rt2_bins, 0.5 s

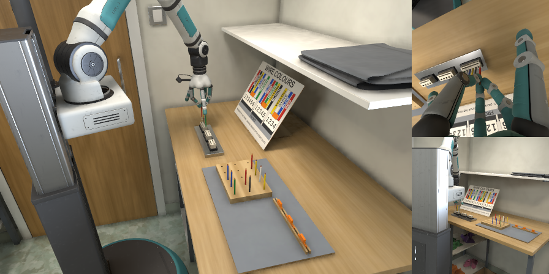R 535 213 131, 0 0 -100, 100 2 0, 0, tips 0 -8 146, 96 -31 142, 5 6 147, -6 6 147, -99 -32 140. Base. Camera 23 -912 630, 37 80 -48, 90 -44 -4

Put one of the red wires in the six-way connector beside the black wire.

0 130 125 128 128 128 128 254 128 128 128 128 128 128 128 128 128 128 128 128 128 128 128 128 128 128
